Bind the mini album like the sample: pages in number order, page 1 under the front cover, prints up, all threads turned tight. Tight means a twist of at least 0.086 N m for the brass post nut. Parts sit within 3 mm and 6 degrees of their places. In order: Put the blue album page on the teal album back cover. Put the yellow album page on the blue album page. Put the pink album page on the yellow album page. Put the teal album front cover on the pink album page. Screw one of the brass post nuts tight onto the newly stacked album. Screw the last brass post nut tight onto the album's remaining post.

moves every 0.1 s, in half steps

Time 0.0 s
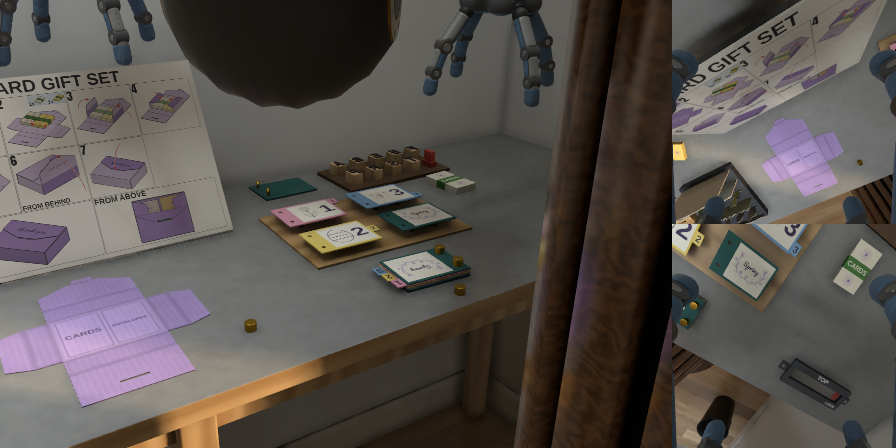C524 R563558524499600501593501536195t500390679i609500679m500609679r391500679e661513495 L410537493500600505567497574195t500610679i610500679m500390679r390500679e505484451

R498498497 L500498496
R498492497 L498494497
R501480497e497484502 L499480498e494486501
R501464497e498468501 L500464496e494468501
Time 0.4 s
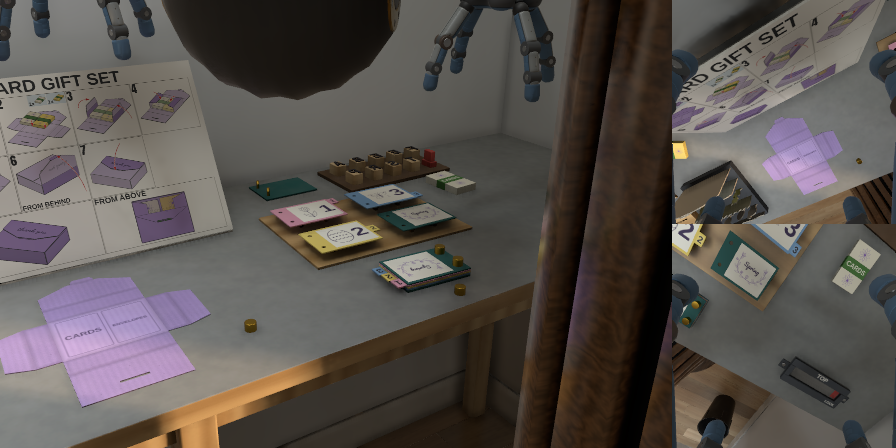C524 R563555524499600500593501536195t500390679i609500679m500609679r391500679e661511495 L409534494500600505567497574195t500610679i610500679m500390679r390500679e505482451

R500452496e497458502 L500452496e494460501
R500448496e495456503 L500450496e494460501
R498448497e495456503 L498450497e494458501
R498454497e495458503 L498454497e494458501
